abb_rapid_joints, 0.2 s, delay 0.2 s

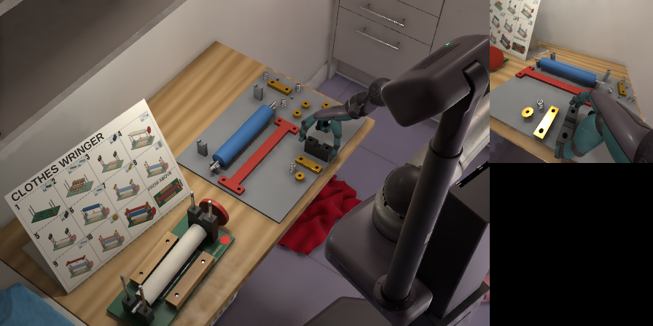R joints 87 76 62 110 -37 28 -28, 441 -109 52, -14 42 -90, 95 31 0, 85, tips 15 -3 124, 24 97 126, 7 97 125, -10 40 66, -21 39 59. Torso joints 710. Base. Camera -411 837 1534, 49 -39 -78, -62 -78 0
MoveAbsJ [86.7,76.1,62.3,110.0,-37.3,28.0,-27.6], vmax, fine, tool0;
g_MoveTo 85.1;
Set_thumb [14.9,-3.4,124.3];
Set_index [23.8,96.7,125.6];
Set_middle [6.6,96.7,125.3];
Set_ring [-9.8,39.9,65.7];
Set_little [-21.1,39.3,59.4];
Set_torso [709.6];
Set_base [0.0,0.0,0.0];

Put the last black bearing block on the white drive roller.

MoveAbsJ [86.6,76.3,62.1,109.9,-37.5,27.8,-27.7], vmax, fine, tool0;
g_MoveTo 73.2;
Set_thumb [14.9,2.6,124.3];
Set_index [23.8,87.7,125.6];
Set_middle [6.6,91.8,125.3];
Set_ring [-9.9,40.1,65.5];
Set_little [-21.3,39.3,59.1];
Set_base [-0.1,0.0,0.0];
